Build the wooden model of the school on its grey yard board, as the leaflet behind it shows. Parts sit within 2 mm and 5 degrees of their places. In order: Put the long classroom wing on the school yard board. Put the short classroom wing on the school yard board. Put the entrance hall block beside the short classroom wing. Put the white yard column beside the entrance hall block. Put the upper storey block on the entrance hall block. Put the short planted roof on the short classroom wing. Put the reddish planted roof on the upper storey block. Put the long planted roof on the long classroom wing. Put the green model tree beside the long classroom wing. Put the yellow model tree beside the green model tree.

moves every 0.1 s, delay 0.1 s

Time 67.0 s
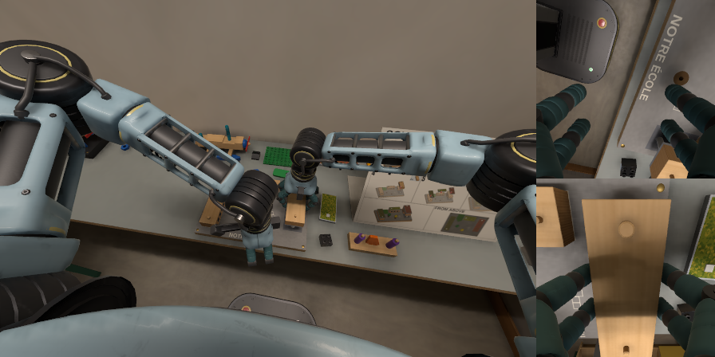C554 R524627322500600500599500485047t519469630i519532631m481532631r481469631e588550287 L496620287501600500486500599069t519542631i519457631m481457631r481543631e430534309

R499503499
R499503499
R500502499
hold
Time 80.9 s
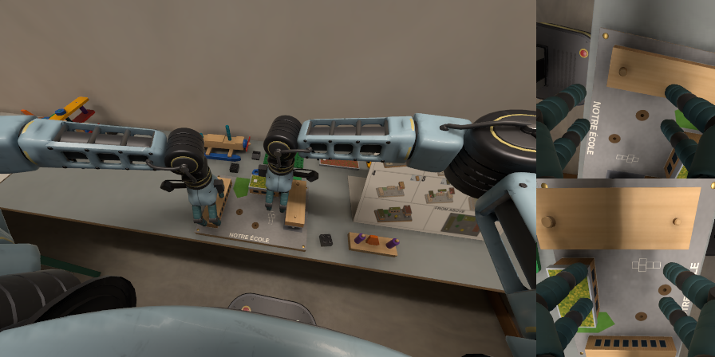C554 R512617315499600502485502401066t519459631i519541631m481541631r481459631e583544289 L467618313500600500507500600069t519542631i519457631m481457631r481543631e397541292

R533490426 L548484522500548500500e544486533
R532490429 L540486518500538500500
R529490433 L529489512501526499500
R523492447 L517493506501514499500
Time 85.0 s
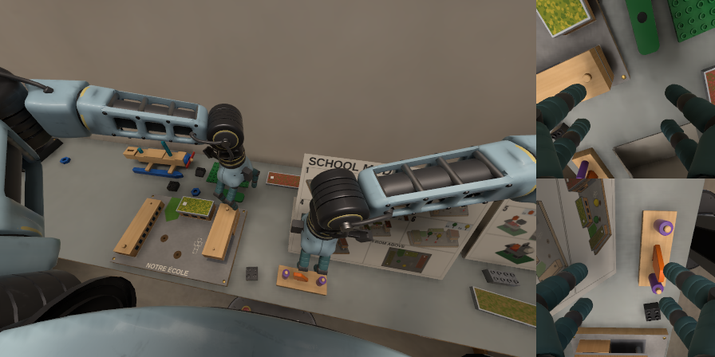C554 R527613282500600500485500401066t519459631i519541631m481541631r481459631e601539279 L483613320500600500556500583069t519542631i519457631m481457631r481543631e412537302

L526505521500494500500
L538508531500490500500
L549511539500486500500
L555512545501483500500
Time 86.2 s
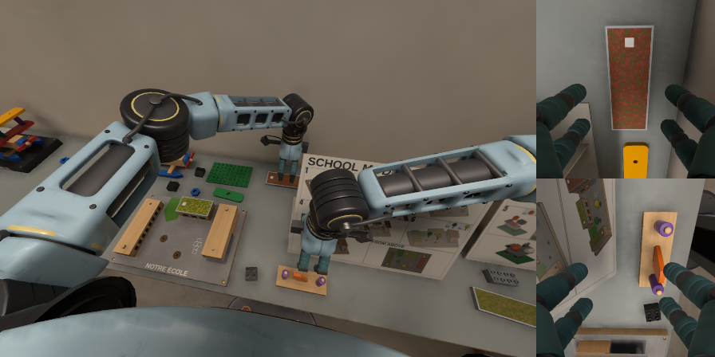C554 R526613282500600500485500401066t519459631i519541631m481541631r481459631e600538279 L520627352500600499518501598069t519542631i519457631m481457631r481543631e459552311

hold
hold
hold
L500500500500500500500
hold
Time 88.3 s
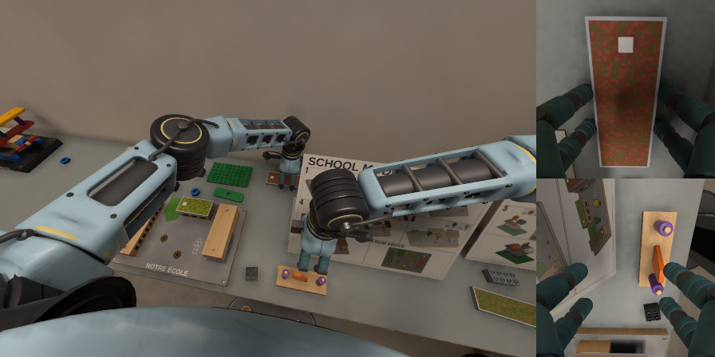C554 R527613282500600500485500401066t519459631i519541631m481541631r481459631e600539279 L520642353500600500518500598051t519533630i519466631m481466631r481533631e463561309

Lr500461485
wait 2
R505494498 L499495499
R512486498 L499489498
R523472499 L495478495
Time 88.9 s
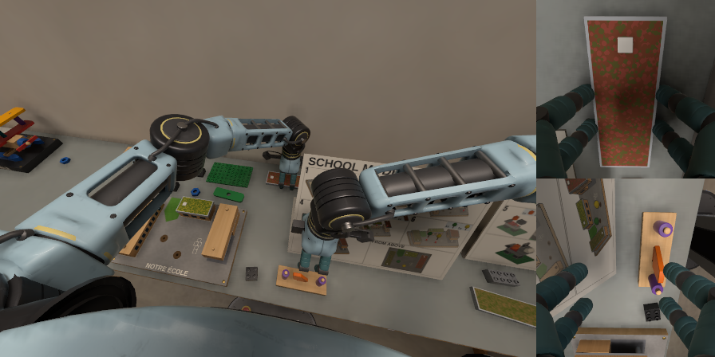C554 R528611282500600500485500401066t519459631i519541631m481541631r481459631e602538277 L520641353500600500518500598050t519533630i519466631m481466631r481533631e462560309

R534460500 L489470490500501500500
R543449503 L480466482500508500500
R548444504 L473467476500517500500
R552441501 L473468474500529500500
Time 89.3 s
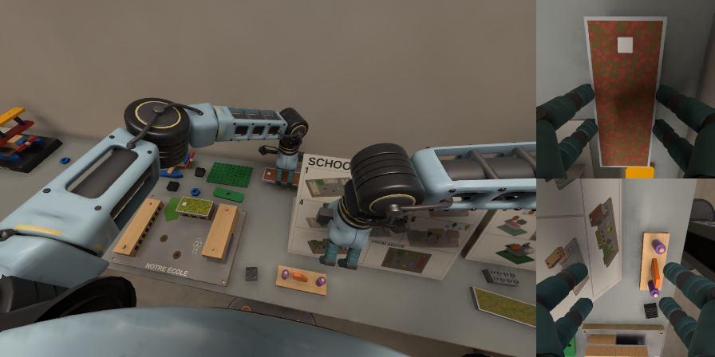C554 R541596283499600501485500401066t519459631i519541631m481541631r481459631e614534264 L515631348500600501525499597050t519533630i519466631m481466631r481533631e452552312

R555441496 L475469476499538500500e466475501
R555442487 L480470478499544501500
R552446481 L483470479499546501500
R541457481 L486470478499546501500
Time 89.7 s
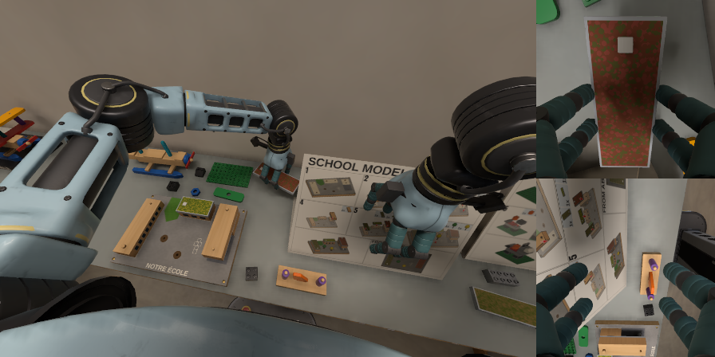C554 R559577280499600501485501401066t519459631i519541631m481541631r481459631e625534243 L508622341500600501565499576050t519533630i519466631m481466631r481533631e441544312

R529470485 L488470477499543500500
R515483491 L491475479499534500500
L494482483499524500500
R501497498 L497489490500513500500
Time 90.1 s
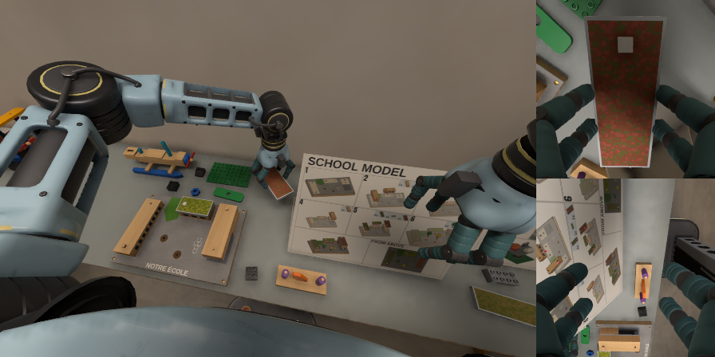C554 R566570277499600501485500401066t519459631i519541631m481541631r481459631e627536236 L505613334500600500590500543050t519533630i519466631m481466631r481533631e434540311

hold
R500499499
hold
hold
hold
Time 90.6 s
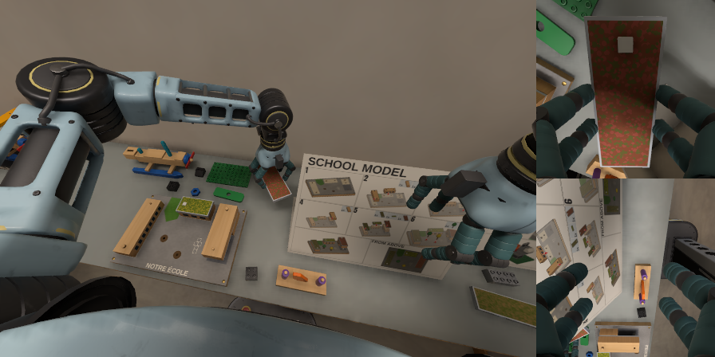C554 R566570277500600500485500401066t519459631i519541631m481541631r481459631e627535236 L505612333500600500592500539050t519533630i519466631m481466631r481533631e434539311

hold
hold
R498499499 L498499499
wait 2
L498500499
hold
L499500499
hold
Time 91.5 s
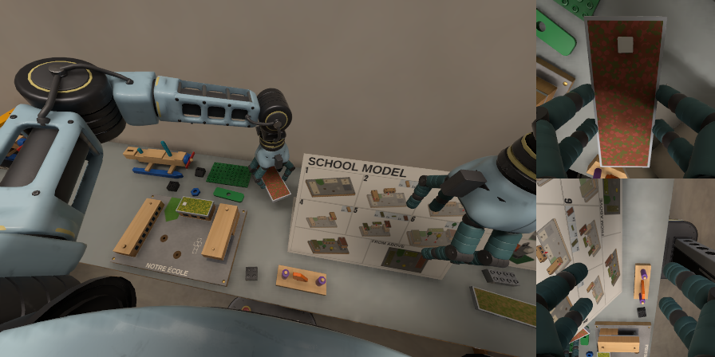C554 R566569277500600500485500401066t519459631i519541631m481541631r481459631e627535236 L505612333500600500592500539050t519533630i519466631m481466631r481533631e433539311

B500504500
B499515500
B499530499
B498545499
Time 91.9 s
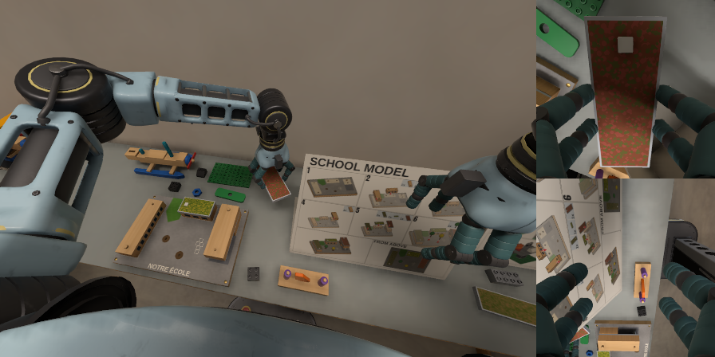C554 R565570277499600500485500401066t519459631i519541631m481541631r481459631e625535237 L503612333499600500592500539050t519533630i519466631m481466631r481533631e431539311

B498554498
R495499500 B497558498
B498556499
B498548499
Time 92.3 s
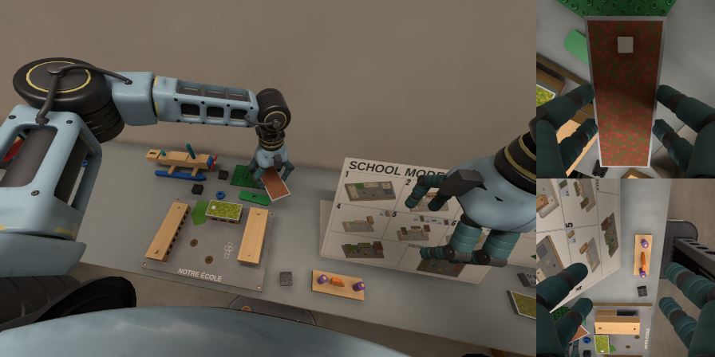C554 R566569277500600500485500401066t519459631i519541631m481541631r481459631e628535236 L505612333500600500592500539050t519533630i519466631m481466631r481533631e434539311

B499535499
B499519499
Lt500476494m500540484
hold
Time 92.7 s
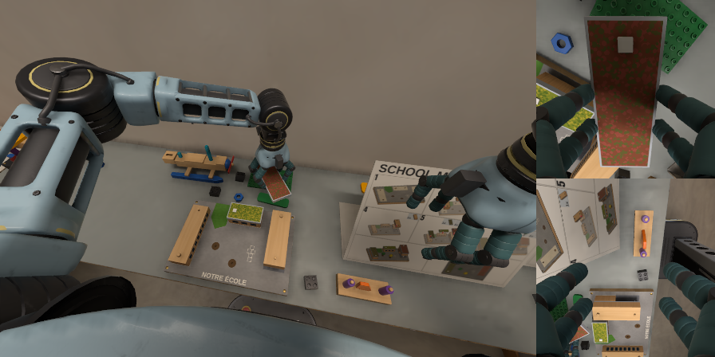C554 R567569277500600500485500401066t519459631i519541631m481541631r481459631e629535235 L506612333501600500592499539050t519533630i519466631m481466631r481533631e436539311

hold
hold
hold
hold
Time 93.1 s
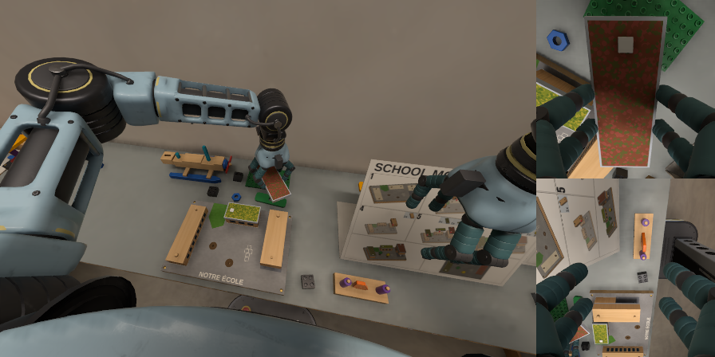C554 R566570277500600500485500401066t519459631i519541631m481541631r481459631e627535236 L505612333500600500592500539050t519533630i519466631m481466631r481533631e433539311

hold
hold
L501500492500502500500
L501501483500505500500
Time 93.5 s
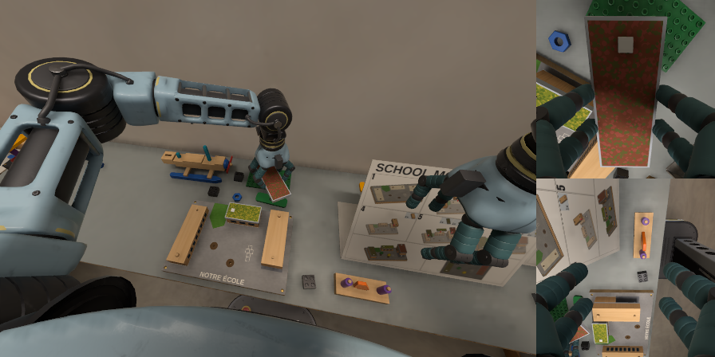C554 R566570277500600500485500401066t519459631i519541631m481541631r481459631e627535236 L505612333500600500592500539050t519533630i519466631m481466631r481533631e433539311

L502503467500512500500
L503505452500519500500
L504507438500526500500
L505508431499531500500
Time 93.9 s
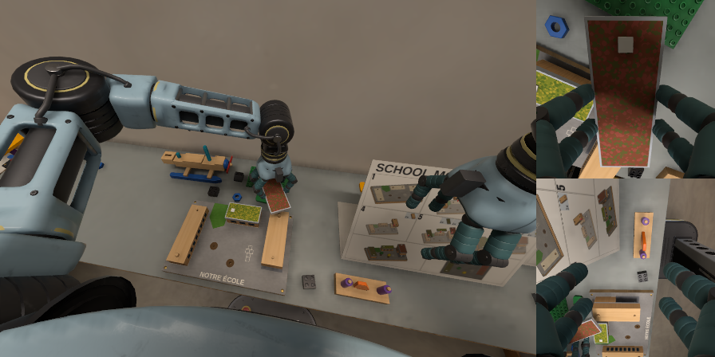C554 R566570277500600500485500401066t519459631i519541631m481541631r481459631e627535236 L506614319500600501598500521050t519533630i519466631m481466631r481533631e433539311

L506509430499531500500
L505510435499528500500e515500502
L504511449499521500500
L502510465499513500500
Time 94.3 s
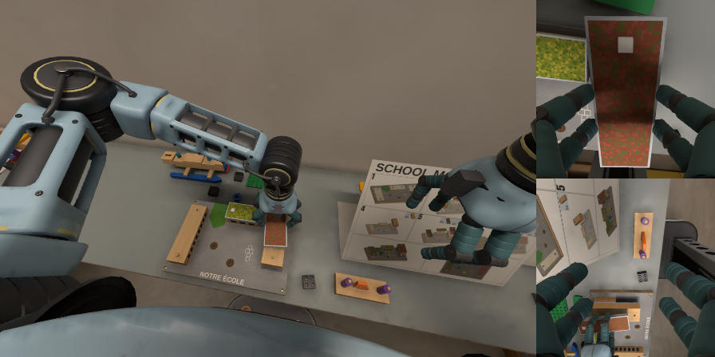C554 R566569277500600500485500401066t519459631i519541631m481541631r481459631e627535236 L508617298500600501599500489050t519533630i519466631m481466631r481533631e437539311

L501506481499507500500
L500503491
hold
hold
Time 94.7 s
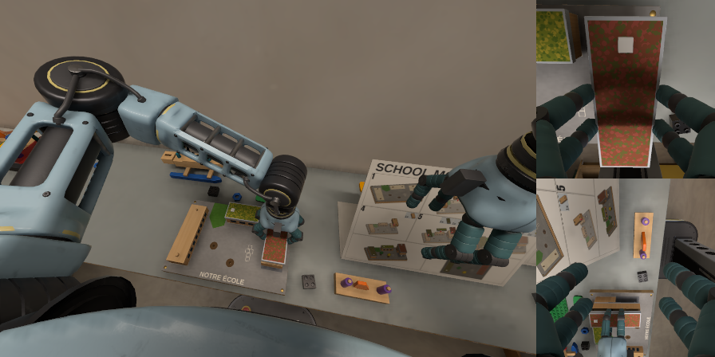C554 R566569277500600500485500401066t519459631i519541631m481541631r481459631e627535236 L509619294500600500599500483050t519533630i519466631m481466631r481533631e439539312

hold
L497501499
L496503498
hold
hold
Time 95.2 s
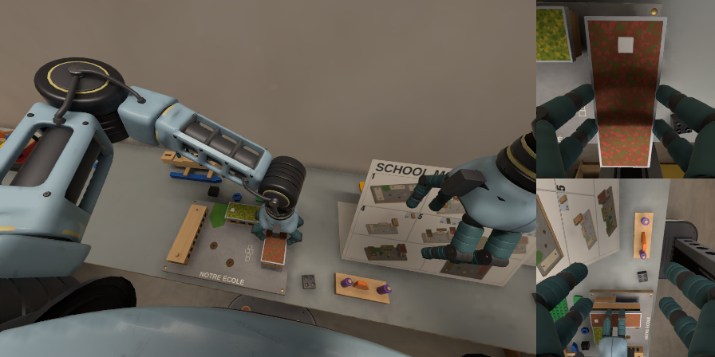C554 R566569277500600500485500401066t519459631i519541631m481541631r481459631e627535236 L508619293500600500599500483050t519533630i519466631m481466631r481533631e438540312

L499502499
L499502499
L499503499
L499503499
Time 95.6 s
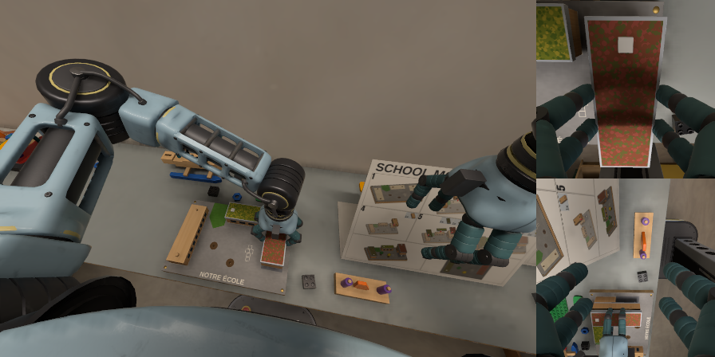C554 R566569277500600500485500401066t519459631i519541631m481541631r481459631e627535236 L508620293500600500599500483050t519533630i519466631m481466631r481533631e438540312

hold
hold
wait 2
L499502500
L499504500
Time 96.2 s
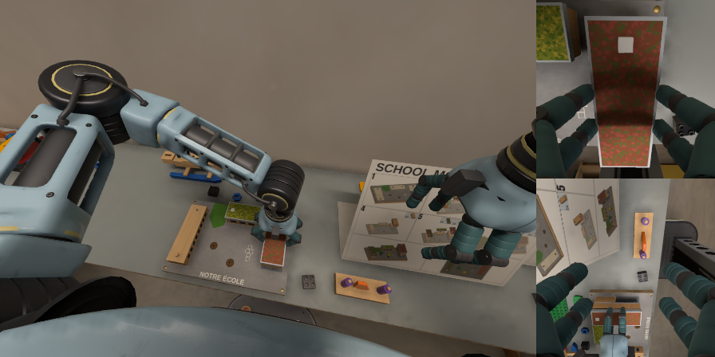C554 R566569277500600500485500401066t519459631i519541631m481541631r481459631e627535236 L508621293500600500599500483050t519533630i519466631m481466631r481533631e438540312

L499504500
hold
hold
hold
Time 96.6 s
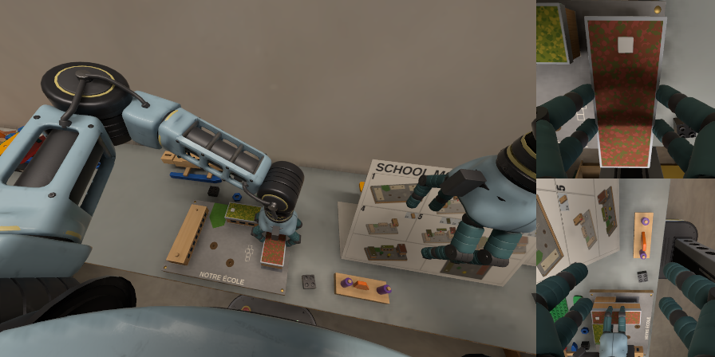C554 R566569277500600500485500401066t519459631i519541631m481541631r481459631e627535236 L508622293500600500599500483051t519533630i519466631m481466631r481533631e438541312

Lt500488498i500521495m500522495r500479495
Lt500499500i500499500m500499500r500499500
Lt500502500i500498500m500498500r500502500
Lt500504500i500496500m500496500r500504500
Lt500506500i500495500m500495500r500507500
Lt500507500i500495500m500495500r500507500
Lt500504500i500497500m500497500r500504500
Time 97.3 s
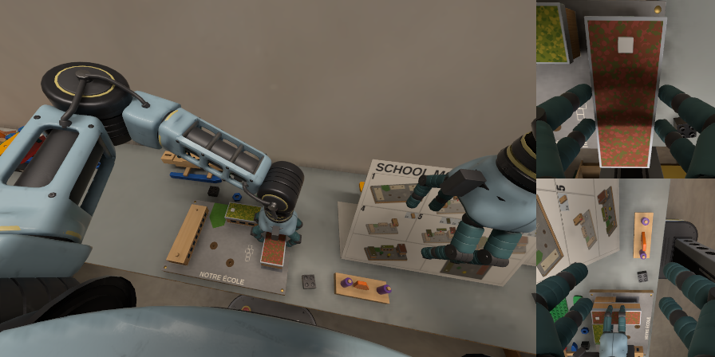C554 R566569277500600500485500401066t519459631i519541631m481541631r481459631e627535236 L508622293500600500599500483061t519538630i519461631m481461631r481538631e438541312

hold
Lt500500501
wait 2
R507503498500504500500 L499492499t500489500i500505500m500505500r500495500
R517507497500509500500 L499481499
R537514496500518500500 L499463499t500495500i500505500m500505500r500495500
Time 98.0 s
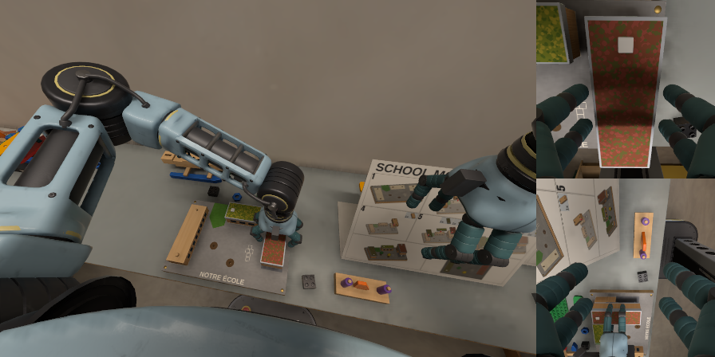C554 R567570277500600500483500401066t519459631i519541631m481541631r481459631e628537234 L508621293500600500599500483059t519536631i519461631m481461631r481539631e438540312

R555520494500528500500 L500450499t500501500i500505500m500505500r500495500
R568525488500538499500 L500451499i500505500m500505500r500495500
R573529481500546499500 L500461499t500502500i500505500m500505500r500495500
R573530476500552499500 L499477499500501500500t500495499i500505499m500505499r500495499
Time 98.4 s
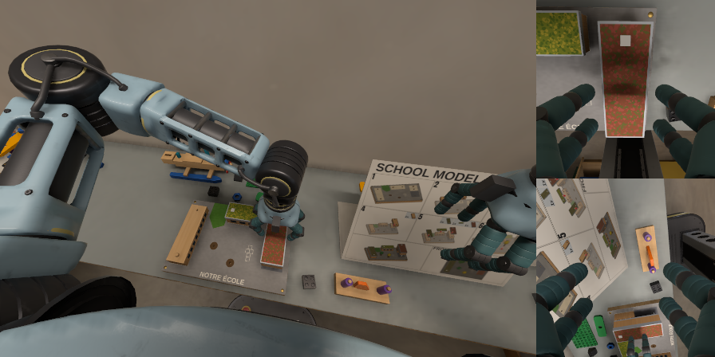C554 R585577275499600500453500412066t519459631i519541631m481541631r481459631e629548215 L508607293500600500599500483052t519534631i519467631m481467631r481534631e435534310

R572531474500556499500 Lt500487497i500515497m500515497r500485497
R572531475499560499500e478512441 Lt500497499i500505499m500505499r500495499
R574530477499563498500e479498452 Lt500501501i500498501m500498501r500502501
R576530479499565498500 Lr500506502e500498500
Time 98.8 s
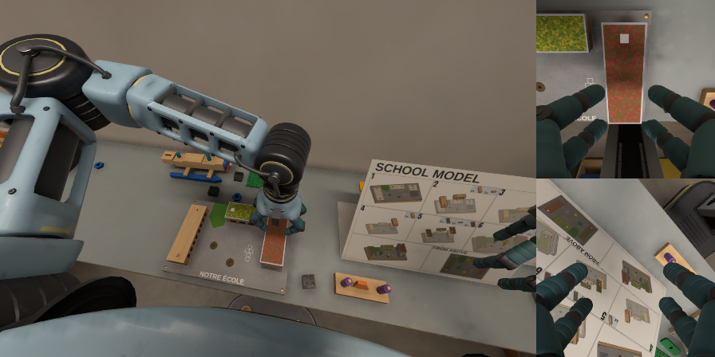C554 R609587268498600501410498457066t519459631i519541631m481541631r481459631e623555194 L508603294500600500598500482035t519527630i519476630m481476630r481524629e434533310

R577529480499566498500 Lt500502501
R578529481499566498500e491495484
R577530480499566498500e496500494 Lm500499500
R577531480499566498500e500502500
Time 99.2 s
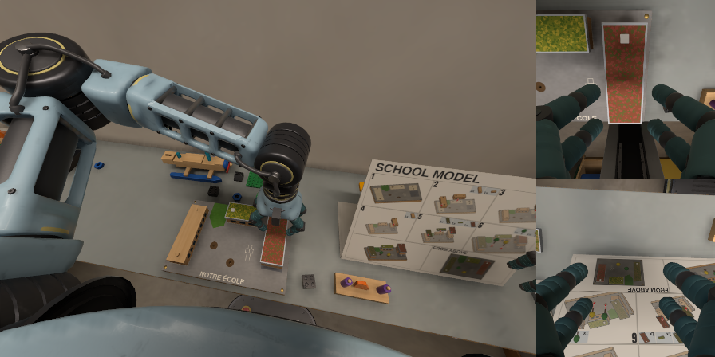C554 R634597262498600500405498530066t519459631i519541631m481541631r481459631e619553188 L508603294500600500598500482045t519531631i519470631m481470631r481530631e435532310

R576530481500565498500e504502507
R576530481500563498500
R576530481500560498500
R576530481500557498500
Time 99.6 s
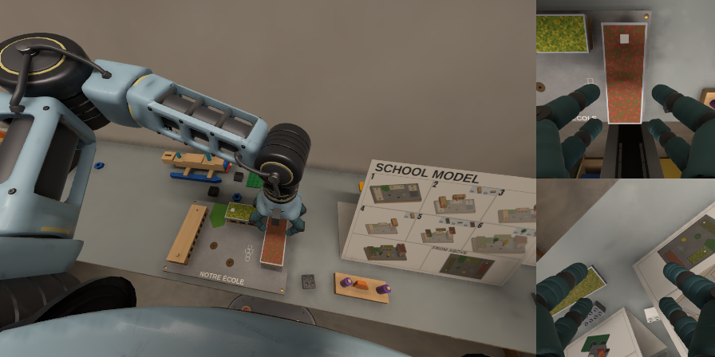C554 R659608256498600500449499586066t519459631i519541631m481541631r481459631e621553191 L508603294500600500598500482045t519531631i519470631m481470631r481530631e434532310

R575531482500554498500
R571535483499548498500
R562538485499542498500
R545535489500531497500
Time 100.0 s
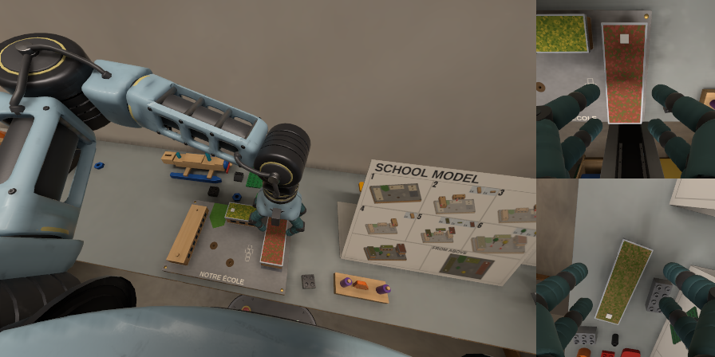C554 R683619250498600500506500600066t519459631i519541631m481541631r481459631e627552204 L507603294500600500598500482045t519531631i519470631m481470631r481530631e434532310

R528527493500520497500
R513516496500511497500
hold
hold
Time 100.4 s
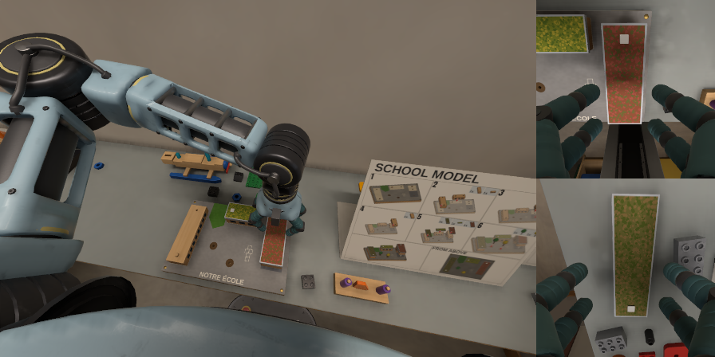C554 R693628248499600500529500596066t519459631i519541631m481541631r481459631e628553212 L507603294500600500598500482045t519531631i519470631m481470631r481530631e434532310

hold
hold
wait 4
R499505501
R499512502
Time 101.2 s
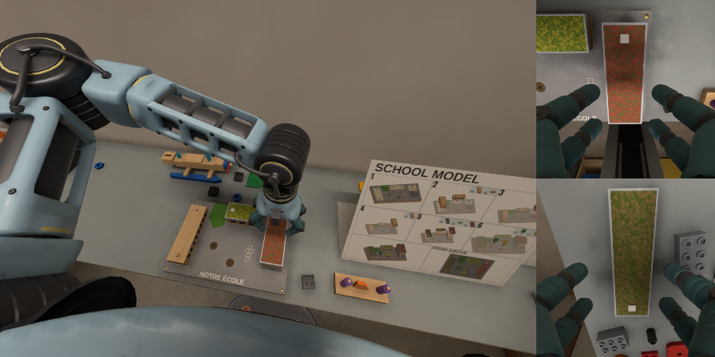C554 R693629248500600500530500596066t519459631i519541631m481541631r481459631e629553212 L507603294500600500598500482045t519531631i519470631m481470631r481530631e434532310

R499524503
R499532504i500499500m500499500r500501500
R499532503t500505500i500492500m500492500r500508500
R499525501t500502500i500498500m500498500r500502500
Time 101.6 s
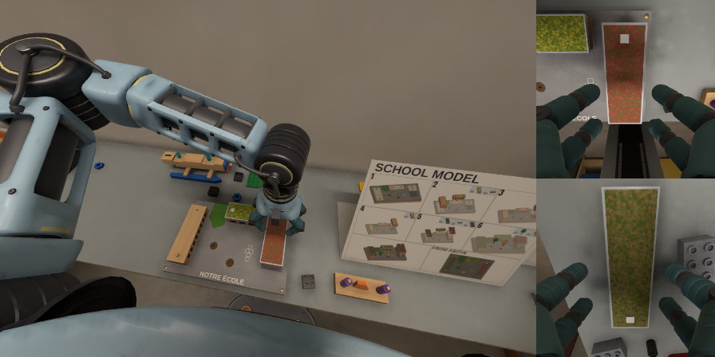C554 R693637249500600500530500596066t519459631i519541631m481540631r481460631e629554219 L507603294500600500598500482045t519531631i519470631m481470631r481530631e434532310

R499514500t500506499i500490499m500490499r500510499
Rt500500499i500501500m500502500r500498500
Rt500499500i500502500
R498499499t500505500i500495500m500495500r500505500
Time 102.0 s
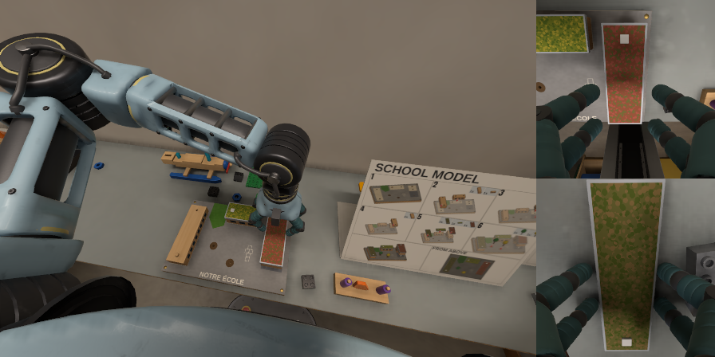C554 R693642250500600500530500596055t519463631i519535631m481535631r481465631e629555221 L507603294500600500598500482045t519531631i519470631m481470631r481530631e434532310

Ri500495500m500495500r500505500
Rt500510500m500495500
Rt499500500i500499500m500499500r500501500
Rt500509498i500484497m500484497r500516497
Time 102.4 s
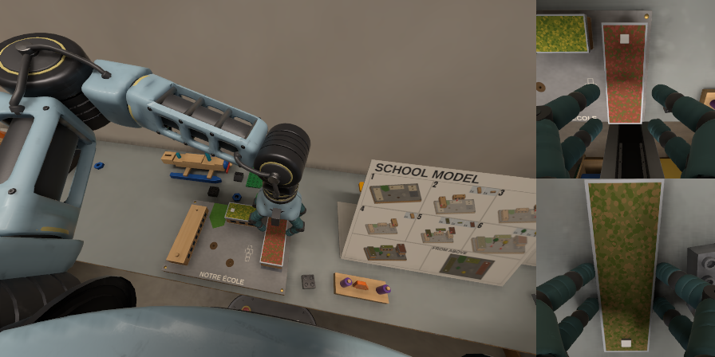C554 R693642250500600500530500596050t519468631i519534631m481534631r481467631e629555221 L507603294500600500598500482045t519531631i519470631m481470631r481530631e434532310

Rt500519495i500468490m500468490r500531491
Rt500527491i500458483m500458483r500541484
hold
hold
R499490499 L498495505
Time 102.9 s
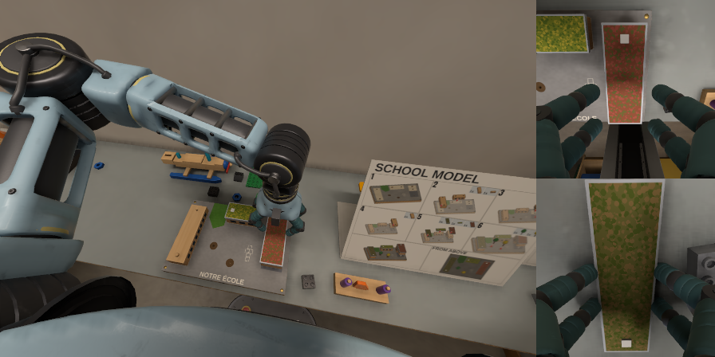C554 R693642250500600500530500596046t518469630i519532631m481532631r481469631e629555221 L507603294500600500598500482045t519531631i519470631m481470631r481530631e434532310

R498479499 L498489511
R498460499 L498479524
R498443500 L497470534
R498428499 L496461545
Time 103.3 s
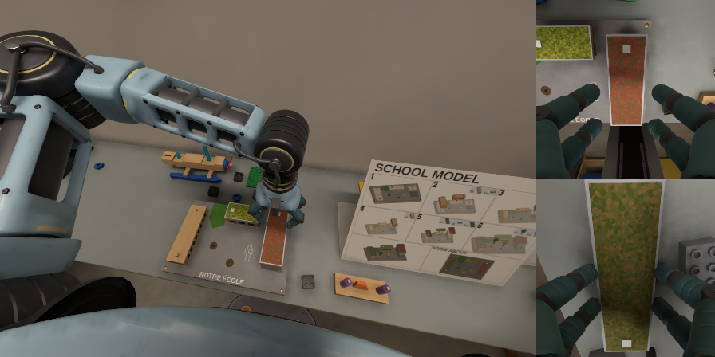C554 R693632250500600500529500596046t518469630i519532631m481532631r481469631e629553215 L507597300500600500598500482045t519531631i519470631m481470631r481530631e432531309

R496422499500497500500 L496456551
R485424502500484500500 L496454554
R471433505500468500500e492501473 L496453555
R455452509500453500500e490504468 L496455553
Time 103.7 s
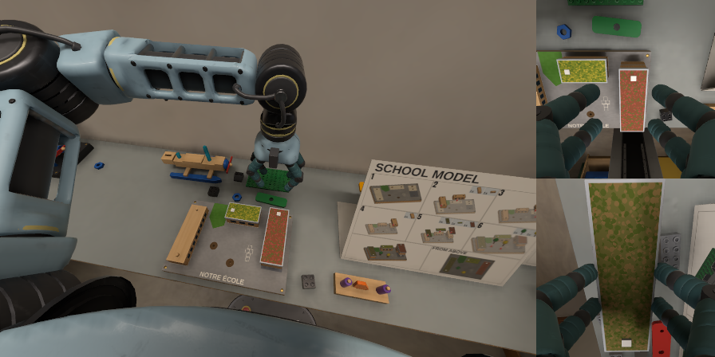C554 R690608251500600500515500599046t518469630i519532631m481532631r481469631e627551205 L506583318500600499598500482045t519531631i519470631m481470631r481530631e430528308

R443471511500443500500e489506468 L496459548
R438487512500437501500e487505469 L497468537
R438495513499434501500e489505476 L497477526
R440498512499434501500 L498487514
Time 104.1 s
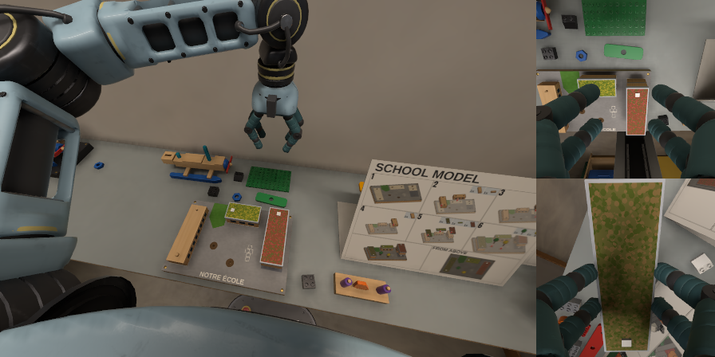C554 R672601254501600500451500587046t518469630i519532631m481532631r481469631e623553194 L505571332500600499598500482045t519531631i519470631m481470631r481530631e433525307

R442499512500434501500
R443500512500434502500
R444500512500433502500e495503492
R445500512499433501500 L499500499
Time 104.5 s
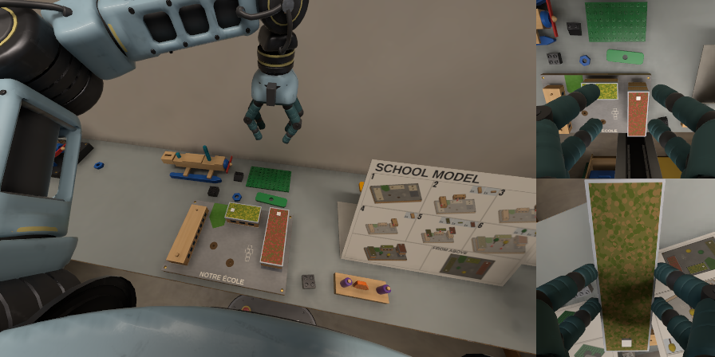C554 R653601259501600500405501530046t518469630i519532631m481532631r481469631e620553189 L505569333500600500598500482045t519531631i519470631m481470631r481530631e434525307

R446500512500433501500
R445499512500433501500
R444499511500434501500e500500501
R443499511500434501500e502501504
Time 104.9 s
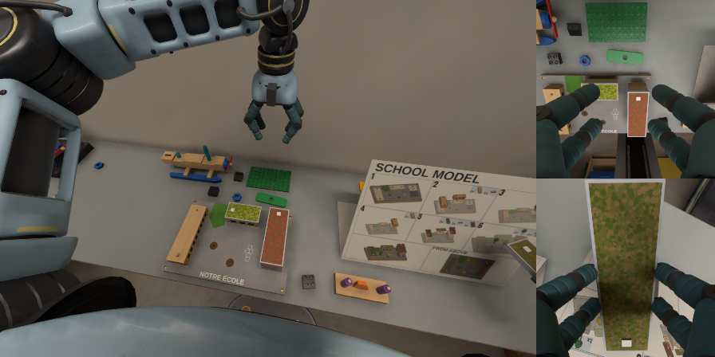C554 R636600263501600500410501457046t518469630i519532631m481532631r481469631e619553188 L505570333500600500598500482045t519531631i519470631m481470631r481530631e434525307

R441500512500434501500e504502507 Le501497499
R438501513499433501500e507501511
R435503514499434501500e510499518
R438514516500437501500
